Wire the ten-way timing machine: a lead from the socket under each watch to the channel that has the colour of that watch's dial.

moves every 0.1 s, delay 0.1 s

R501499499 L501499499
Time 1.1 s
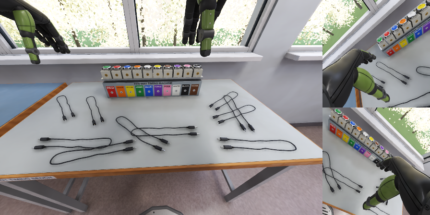C538 R518508313499600500495500600096t515488623i521606624m504606625r487607622l472604602e588491271 L422518337500600501505501400096t515512623i521394624m504394625r487393622l472396602e386516264 E497539

R501498499 L501497499
R501494499e500494500 L501493499e500494500
R501488500e500488500 L501487500e500488500
R501482500e501482500 L501482500e499483500
R501478499e500479500 L501478499e500479500
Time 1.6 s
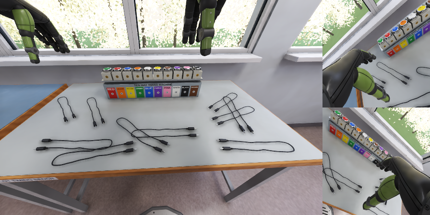C538 R518508313499600500495500600096t515488623i521606624m504606625r487607622l472604602e588492271 L422518337500600501505501400096t515512623i521394624m504394625r487393622l472396602e386517264 E497539

R501474499e499478500 L501474499e501476500
R501473499e498478500 L501473499e502476501
R501476499e499478500 L501475499e501478501
R502478499e501479500 L502477499e500479500
R502479499e501479500 L502478500e500479500
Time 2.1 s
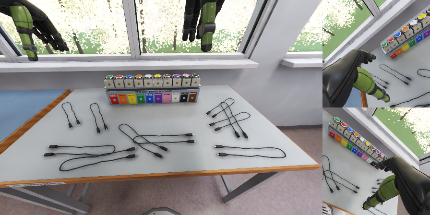C538 R518506313499600500495500600096t515488623i521606624m504606625r487607622l472604602e587491271 L422517337500600501505501400096t515512623i521394624m504394625r487393622l472396602e387515265 E497539

R501478500e500479500 L501478500e500478500
R501478499e500479500 L501477499e500479500
R501479499e501479500 L501478498e499480500
R501477499e500478500 L501477499e500478500
R501477499e500478500 L501477499e500478500
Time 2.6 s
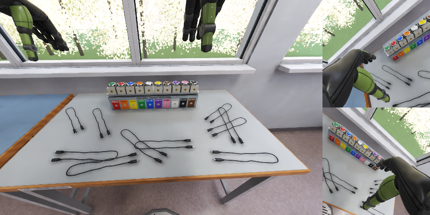C538 R518506313499600500495500600096t515488623i521606624m504606625r487607622l472604602e587492271 L422517337500600501505501400096t515512623i521394624m504394625r487393622l472396602e387517265 E497539

R501478499e500478500 L502477499e500478500
R502478498e501478500 L502477499e500478500
R502477498e501478500 L501477499e500478500
R501477499e500478500 L501477498e500478500
R501477499e500478500 L501477498e500479499
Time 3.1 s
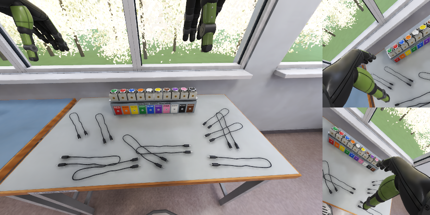C538 R518506313499600500495500600096t515488623i521606624m504606625r487607622l472604602e587492271 L422517337500600501505501400096t515512623i521394624m504394625r487393622l472396602e387517265 E497539

R501479498e501479500 L501478498e500479499
R501482498e502480500 L501482499e498481499
R502487499e503483501 L501486499e497485499
R502493499 Le498492500
hold
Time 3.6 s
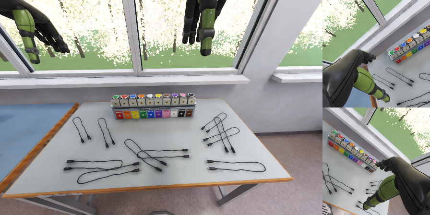C538 R518508313499600500495500600096t515488623i521606624m504606625r487607622l472604602e588492271 L422518337500600501505501400096t515512623i521394624m504394625r487393622l472396602e386517264 E497539

hold
L502497498
L502497498
hold
E503510
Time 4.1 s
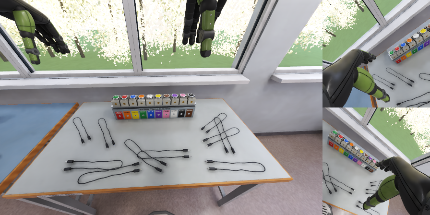C538 R518508313499600500495500600096t515488623i521606624m504606625r487607622l472604602e588491271 L422518337500600501505501400096t515512623i521394624m504394625r487393622l472396602e386516264 E497539

E508532
E514556
E517566
E513553
hold
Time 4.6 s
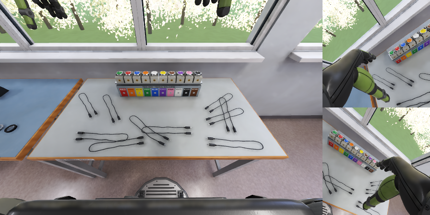C551 R523504314499600500501500600096t515488623i521606624m504606625r487607622l472604602e590487269 L428514344500600501499501400096t515512623i521394624m504394625r487393622l472396602e388512273 E500551

hold
hold
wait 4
Rm500497500
Ri498500500m500480498r500487501l500497502
Ri496500500m501453483r500460494l502476507
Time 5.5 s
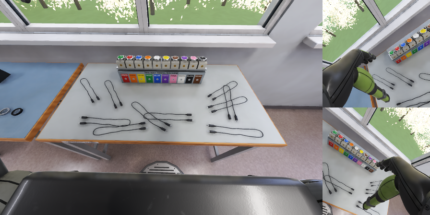C555 R524503315499600500502500600096t515488623i521606624m504606625r487607622l472604602e591486268 L430513346500600501497501400096t515512623i521394624m504394625r487393622l472396602e389511276 E501556

Ri495500500m502444459r502439468l506444494
Rm502459454r503448451l507438465
Ri498500500m502483466r502474452l505460454
Rr501494473l502489463
Rl500500487
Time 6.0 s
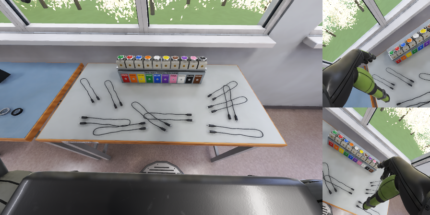C555 R524503315499600500502500600071t515488623i516604624m506544579r490540577l479538576e591486268 L430513346500600501497501400096t515512623i521394624m504394625r487393622l472396602e389511276 E501556

Rt500502501i499498501r500500497l500501494
R505499499499501501500t500511501i499489501 L497499499500500499500
R511500500497502502500t500511501i500489501 L491501499501499498500
R521503501494503503500t500513501i500486497 L482506499501498496500
R531506502490505504500i500489491 L474511499501498493500
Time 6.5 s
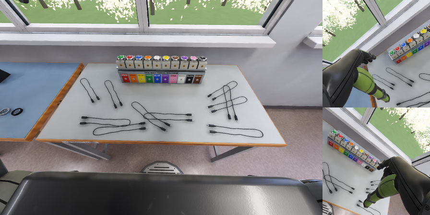C555 R526503315498600498504502600060t515495624i515596625m507544575r490540566l478539560e592486268 L428513346501600501498501400096t515512623i521394624m504394625r487393622l472396602e387512275 E501556

R540512502487506505500i500493493 L468520500502497491500
R546519503486507507500t500501497i500497494e530522499 L466529500502497490500
R547527503487507508500t500504493i500500498 L469537499502497490500
R545533502488506507500t500504494i500500499 L475541498502497491500
R540539501490504507500t500504492 L481544498502497492500
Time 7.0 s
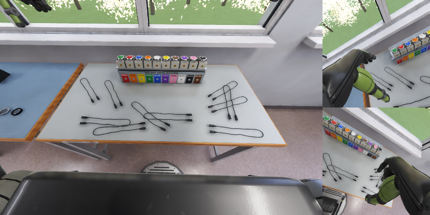C555 R546511316486596477513524596044t516505623i515584616m507544575r490540566l478539560e606497268 L412526347517598504503504400096t515512623i521394624m504394625r487393622l472396602e377527267 E501556

R535544501494503507500t500503500i500496500m500500499 L485546499502497493500
R531548501497503506500t499500500i500500501e531537487 L488548499502497494500
R526550500499502505500t500500498i500501500e528536483 L490549498502497494500
R522552499501501505500t500500497i500502500e525537482 L492550498502498494500
R518552499503500505500 L494549498502498495500
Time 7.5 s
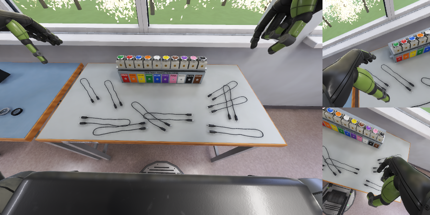C555 R563535317473591469515536592040t515509618i515584617m507544574r490540566l478539560e623517263 L404552347530595509509507401096t515512623i521394624m504394625r487393622l472396602e369542254 E501556

R516553499505500504500 L495549499502498495500
R514555499506500504500 L496550499501498495500
R511554498508500504500 L498546499501498496500
R510555498508501503500 L499540498502498497500
R508554498508501503500 L499529498501499497500
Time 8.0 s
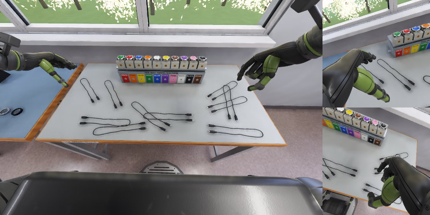C555 R571565318465591477512529595040t515509616i515584617m507544574r490540566l478539560e633538251 L402579347538592512513508401096t515512623i521394624m504394625r487393622l472396602e367550244 E501556

R507555498509500503500 L499519498501499498500
R506555498510500503500 L500509499
R504555498509501503500
R503555498509501502500
R503556498509501502500
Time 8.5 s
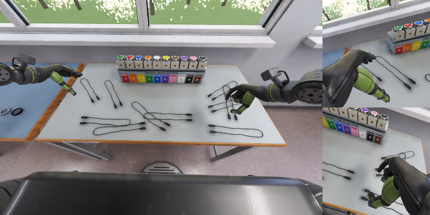C555 R574595318460591491512514598040t515509616i515584617m507544574r490540566l478539560e636552236 L401588347541590515515509402096t515512623i521394624m504394625r487393622l472396602e367551242 E501556

R502551499508501502500 L500499500
R501545499506501502500
R501534499504500501500
R501522499
R501511500
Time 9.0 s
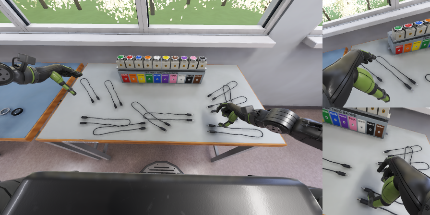C555 R574621318458591503512503599040t515509616i515584617m507544574r490540566l478539560e636553234 L401588347541590515515509402096t515512623i521394624m504394625r487393622l472396602e367551242 E501556

R500503500501500500500 L500499499
hold
R500499499
hold
hold
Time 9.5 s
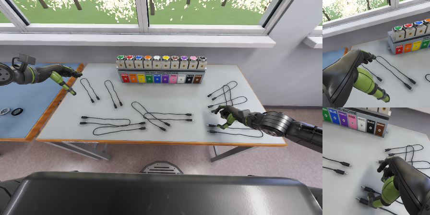C555 R574624318458591504512502599040t515509616i515584617m507544574r490540566l478539560e636553235 L401588347541590515515509402096t515512623i521394624m504394625r487393622l472396602e367551242 E501556

hold
R501499500
L500498499
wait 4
R500500500
R500501500
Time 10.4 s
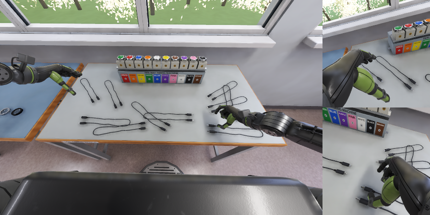C555 R574624318458591504512502599040t515509616i515584617m507544574r490540566l478539560e636553235 L401588347541590515515509402096t515512623i521394624m504394625r487393622l472396602e367551242 E501556

R500503500
R500505500
R499505500
R499505500
R499505501
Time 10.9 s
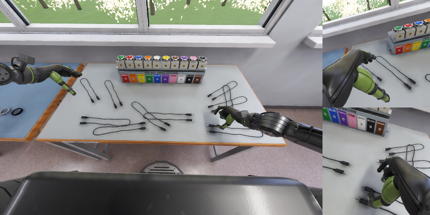C555 R574626318458591504512502599040t515509616i515584617m507544574r490540566l478539560e636553237 L401588347541590515515509402096t515512623i521394624m504394625r487393622l472396602e367551242 E501556

R499505501
R500504500
R500505500
R499505500
R499505500
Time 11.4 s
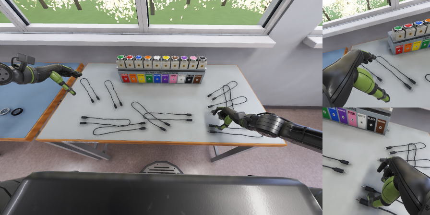C555 R574629319458591504512502599040t515509616i515584617m507544574r490540566l478539560e636553239 L401588347541590515515509402096t515512623i521394624m504394625r487393622l472396602e367551242 E501556

R500505500
R501505500
R501504499
R500504499
R500505500
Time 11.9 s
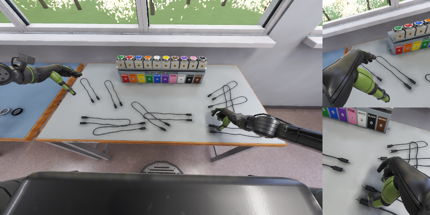C555 R574632319458591504512502599040t515509616i515584617m507544574r490540566l478539560e636553242 L401588347541590515515509402096t515512623i521394624m504394625r487393622l472396602e367551242 E501556

R500505501
R501505501
R501505501
R500505500
R500504501
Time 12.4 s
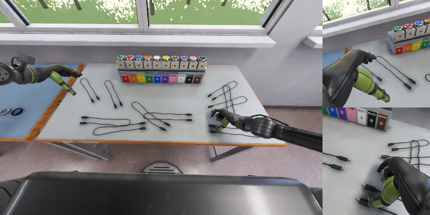C555 R574635319458591504512502599040t515509616i515584617m507544574r490540566l478539560e635553244 L401588347541590515515509402096t515512623i521394624m504394625r487393622l472396602e367551242 E501556

R501504501
R501504501
R500505500
R500499499
hold
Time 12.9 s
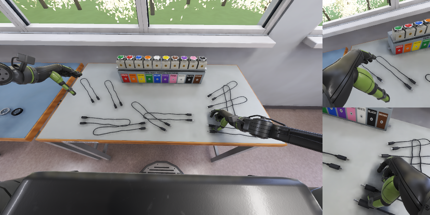C555 R574637320458591504512501599040t516509616i515583616m507544574r490540566l478539560e635553246 L401588347541590515515509402096t515512623i521394624m504394625r487393622l472396602e367551242 E501556

hold
hold
hold
hold
R499502501t500501498i500499497
R499504503t501512490i501488491
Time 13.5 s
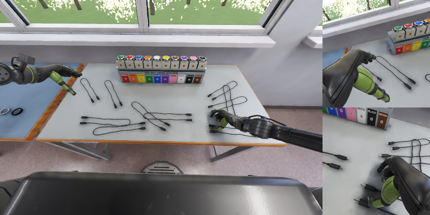C555 R574637320458591504512502599040t516509616i515584616m507544574r490540566l478539560e635553246 L401588347541590515515509402096t515512623i521394624m504394625r487393622l472396602e367551242 E501556

R498505502t501512491
R499505501t501511493i502490494
R499503500t501507498i501491499
R500502499t501509499i501488500
R500501498i501488500
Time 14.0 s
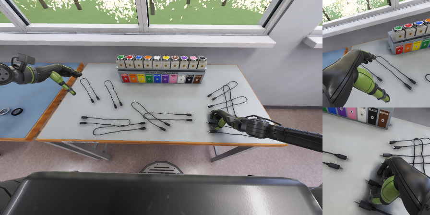C555 R573639321458591504512502599018t517523606i517569608m507544574r490540566l478539560e635554249 L401588347541590515515509402096t515512623i521394624m504394625r487393622l472396602e367551241 E501556

R500501497t501506500i501495500
R500501497t500506500i500496500
R500501496t500506500
R500501496t500500498i501493497m500500499r500500499l501501499
Rt501506496i503487494m500500497r500500497l501501497
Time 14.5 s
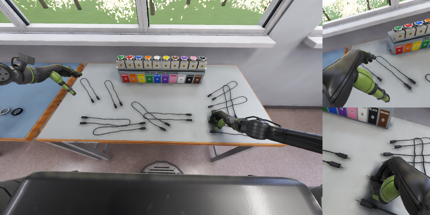C555 R573639320458591504512501599003t518534606i518559608m507543574r490540566l478539560e635554249 L401588347541590515515509402096t515512623i521394624m504394625r487393622l472396602e367551242 E501556

R500501497t501511493i503484491
R500500497t501508496i501491496m500500497r500500497
R500500497t501508497i499491497m500500497r500500497l501500498
Rt502508496i501489495m500500497l501500498
Rt501510495i502487494m500500497r500500497l500500498
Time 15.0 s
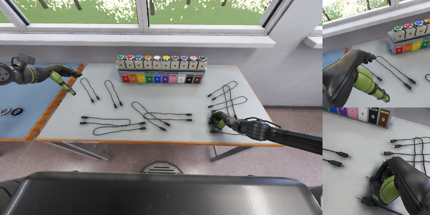C555 R572640319458591504512501599001t518534606i519556607m507544569r490540562l479540556e635554248 L401588347541590515515509402096t515512623i521394624m504394625r487393622l472396602e367551242 E501556

Rt501511494i503486492m500500497r500500497l500500498
Rt501513492i503485490m500500497l500500498
Rm500500497r500501497l500501498
R501500498m500500497l500501498
R500494499i503484490m500501498
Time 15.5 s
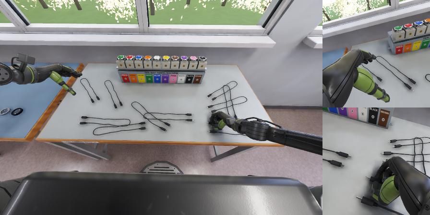C555 R572640319458591504512501599000t518534606i519556608m507544565r490540558l478540553e635554248 L401588347541590515515509402096t515512623i521394624m504394625r487393622l472396602e367551242 E501556

R500486500
R500473502499502500500t501509495i502488493m500501499r500501499l500501499
R499463502498504500500t501504497i502492496m500501499
R497455504498507500500t501503497
R495450506497510500500r500502499
